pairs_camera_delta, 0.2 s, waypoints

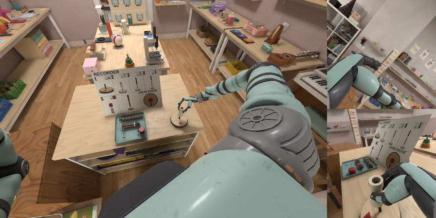R 113 7 741, -48 86 18, -78 -51 35, 17, tips 13 24 104, 18 54 105, 3 52 105. L -497 -156 152, -60 -65 46, 80 -44 41, 81, tips 13 10 103, 18 -89 104, 3 -89 105. Base. Head -33 52. Camera 1498, 1 -60 -80

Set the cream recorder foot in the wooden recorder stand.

R: position x=+0 y=+4 z=+4 rotation rx=+2.5 ry=-1.3 rz=-3.4 grip=-15 thumb thumb_x=+1 thumb_y=+14 thumb_z=-4 index index_x=-1 index_y=-7 index_z=-2 middle middle_x=+1 middle_y=-5 middle_z=-2 | L: position x=+0 y=+0 z=+0 rotation rx=+0.1 ry=+0.0 rz=+0.0 | base forward=+0 left=+0 turn_left=+0.0
